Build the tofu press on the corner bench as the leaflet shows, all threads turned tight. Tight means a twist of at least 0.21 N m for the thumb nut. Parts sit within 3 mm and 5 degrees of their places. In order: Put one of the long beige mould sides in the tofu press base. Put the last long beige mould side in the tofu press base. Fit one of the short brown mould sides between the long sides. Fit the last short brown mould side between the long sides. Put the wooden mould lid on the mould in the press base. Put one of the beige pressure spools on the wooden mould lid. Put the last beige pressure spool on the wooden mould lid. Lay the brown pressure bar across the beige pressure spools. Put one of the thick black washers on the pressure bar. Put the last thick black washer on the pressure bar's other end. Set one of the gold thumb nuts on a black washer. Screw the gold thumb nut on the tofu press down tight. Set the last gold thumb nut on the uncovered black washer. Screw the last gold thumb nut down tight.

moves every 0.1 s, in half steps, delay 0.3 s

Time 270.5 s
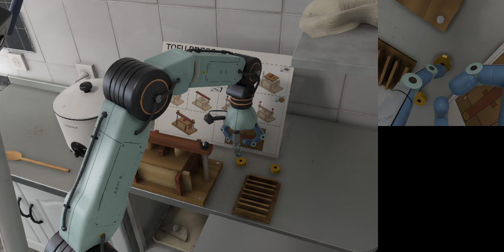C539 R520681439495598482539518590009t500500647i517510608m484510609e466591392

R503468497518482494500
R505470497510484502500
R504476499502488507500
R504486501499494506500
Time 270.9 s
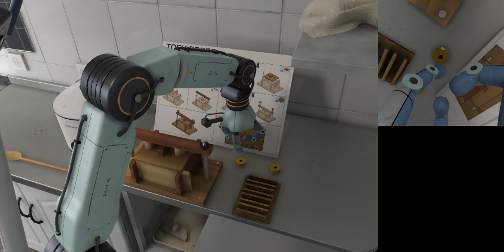C539 R520677438504600499532500595009t500500647i517510608m484510609e459584384

hold
hold
hold
Rt500491503i502501508m498501507
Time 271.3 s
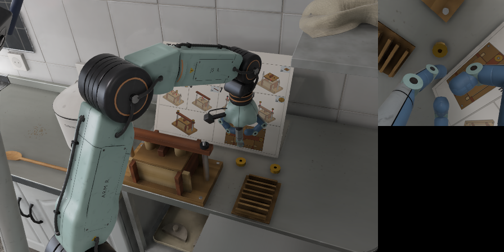C539 R521672438501600501525499597009t500500647i517510608m484510609e458583382

Rt500467508i513507527m486508527
Rt500446507i536520538m464521538
Rt500432497i549528529m450529529
Rt500451494i539522513m461522513
Rt500470492i520512501
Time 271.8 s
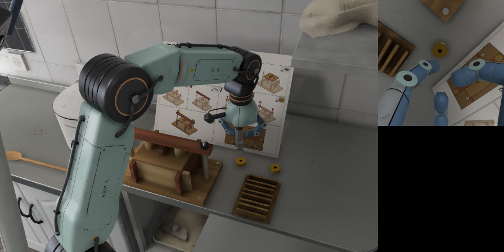C539 R521672438501600501525499597031t500481653i523513626m478513626e458584382

Rt500488496i509506499m491505499
Ri505503499m496502499
Rt500502499i498499499m502499499
R500516500t500514500i490494500m510494500
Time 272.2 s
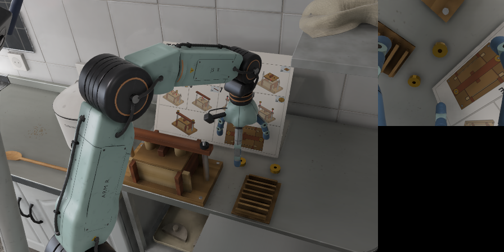C539 R521672438501600501525499597140t500421648i567538647m433539648e458584382

R500536500500500498500
R501548502t500511499i491495499m509495499
R501552502t500506499i491495499m509495499
R500550500500500502500t500504500i490494500m509495500
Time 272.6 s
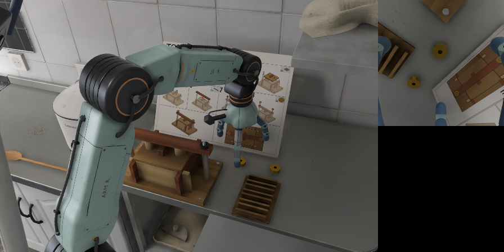C539 R521675438501600501525499597130t500427647i563536647m437537647e459584383

R499542498497500503500t500504500i489494500m510494500
R500524498t500506500i489494500m510494500
Rt500508500i490494500m510494500
Rt500508500i490494498m510494500
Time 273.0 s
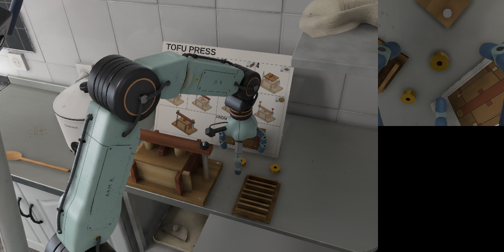C539 R521685438500600500525499597107t500436647i552530647m447531647e461586385

Rt500508500i490494494m510494495
Rt500508500i490494491m510494492
Rt500509500i488493488m512493487
Rt500511496m510494490
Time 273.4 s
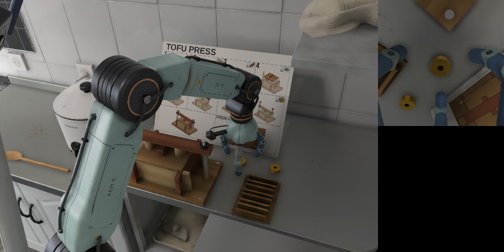C539 R521687438500600500525500597083t500445647i540523646m459524647e463587386

Rt500512492i496498495m504498494
Rt500512489i498499499m503499498
Rt500512490i499499500
R498508500t500507498i497498499m504498499
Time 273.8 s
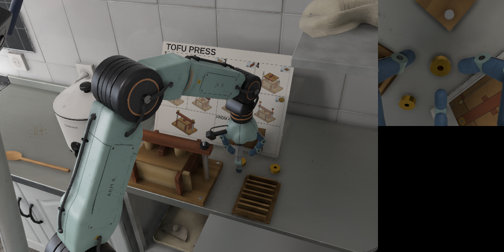C539 R521687438500600500525500597054t500457645i527515633m473515634e463587386

R498524500t500498503i499500500m501499500
R500534500500498500500t500499499
R500530500t500501496m499500500
R500520500t500504495
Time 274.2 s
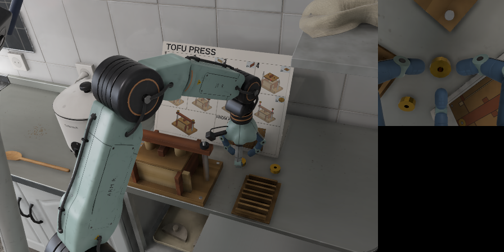C539 R521689438500600500525500597042t500470636i525514633m476515633e463587386

Rt500501499i498498499m502499499
Rt500501500i501500500m499500500
Rt500501500i501500500m499500500
hold
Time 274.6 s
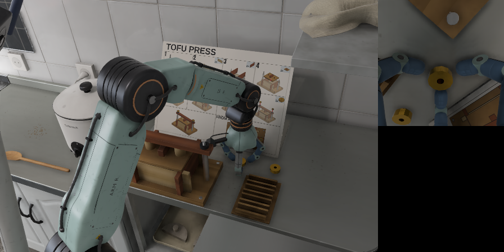C539 R521694438500600500524500597042t500470633i525515633m475514633e464588388

Rt500512499i491495500m509495500
Rt500503499i497498499m503499499
Rt500504498i494497497m506497497
Rt500502500i496497500m504498500
Rt500502501i497498501m503498501
Rt500502501i497499502m503499502
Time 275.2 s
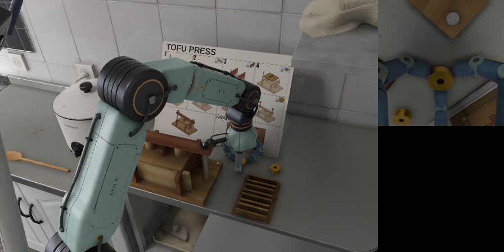C539 R521694438500600500524500597030t500477632i520512633m479512633e464588388

Rt500499500i499500500m501500500
Rt500501498i497498497m503498497
Rt500503497i494497495m505497495
Rm505497497
R500496500t500505499m506497498
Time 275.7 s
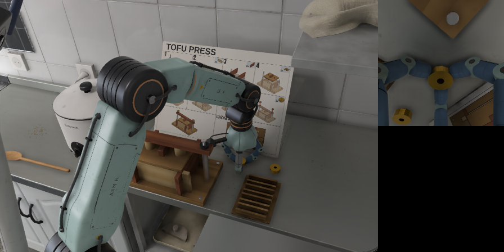C539 R521694438500600500524500597026t500477633i518510633m482510633e464588388

R500490500i494497498
R500476502502500499500
R499454506503498497500
R495436511506492491500m506497497
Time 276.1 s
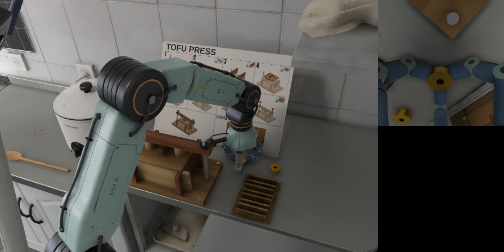C539 R521694438500600500524500597024t500479632i517510631m483509632e464588388

R491426520510484484500
R486428523514480479500
R481436518514476479500
R476442504513474481500
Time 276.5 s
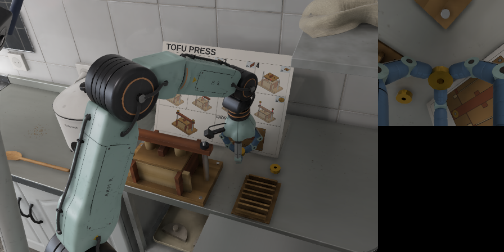C539 R520683440505600504520495598024t500479632i517510632m483509632e460585385

R469444484511470482500
R459444465506468485500
R453444451500466492500
R454446447494466499500
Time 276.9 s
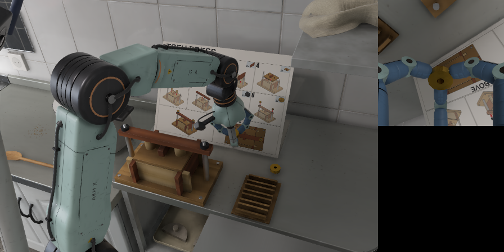C539 R516669443518597516500484599024t500479632i517510632m483509632e450579376

R459452452487466503500
R462460461482468506500
R467468467479472511500
R473478475478476515500
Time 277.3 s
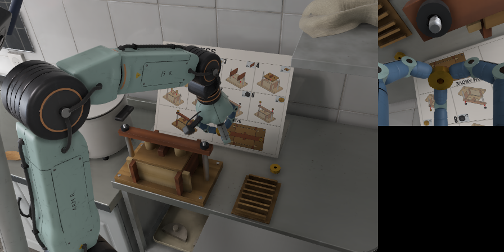C539 R507657433519596520474485595024t500479632i517510632m483509632e437574362

R480486480479482517500
R484492483481486516500
R487496486486490513500
R492498492492494508500
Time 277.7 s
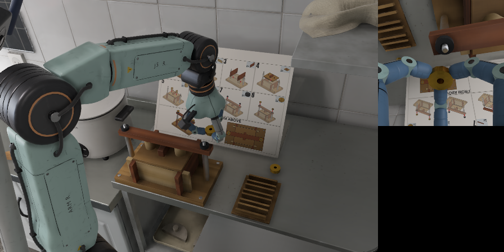C539 R500651426508599508456496590024t500479632i517510632m483509632e434573359

hold
hold
R500500500
hold
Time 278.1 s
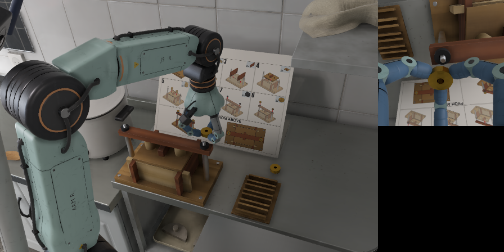C539 R497650423500600500450500587024t500479632i517510632m483509632e436574362

R499500498
R495502495i494496497m506498497
R493504494498500500500
R493506494
R493506494
R493506494
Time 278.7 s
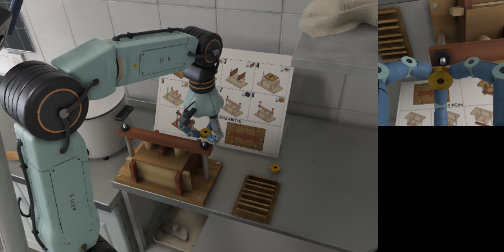C539 R496650422500600500451500587024t500479632i517510632m483510632e436574361

R495508495498500500500
R499508498
R500508500
R500508500
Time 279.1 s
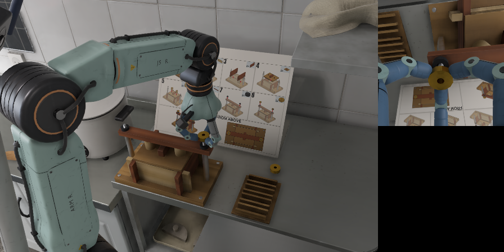C539 R495652421500600499451501587024t500479632i517509632m483510632e435573360

R500510500
R500510500
hold
R498496500
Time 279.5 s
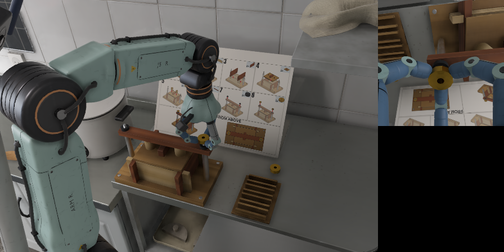C539 R495654421500600498451502587024t500479632i517509632m483510632e435573361

hold
hold
hold
hold
